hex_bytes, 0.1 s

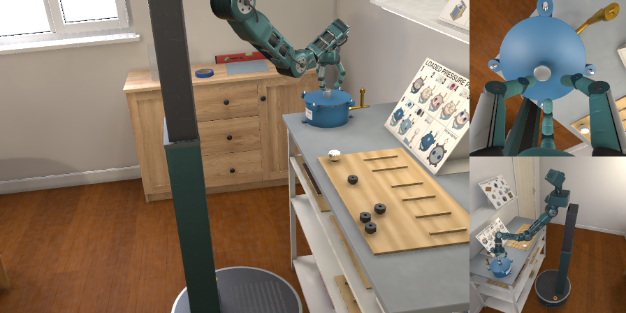R 329 621 1837, 2 100 2, 41 1 -91, 48, tips 0 -32 152, 29 17 151, -28 16 152. Base. Camera 782, -3 45 89, 100 8 0

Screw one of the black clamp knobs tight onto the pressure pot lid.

7859197F37F67E9881A67800800800800800800800800800800800800
